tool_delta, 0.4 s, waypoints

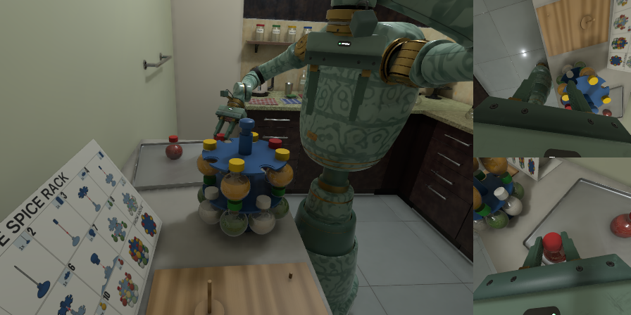R -42 369 988, -36 66 -66, -88 0 48, 35. L 169 119 462, -1 100 0, -93 -1 37, 60. Base. Camera 510, 2 42 91, 100 -4 0

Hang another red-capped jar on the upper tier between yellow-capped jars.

R638425548514500488490 L500500500 B500500500
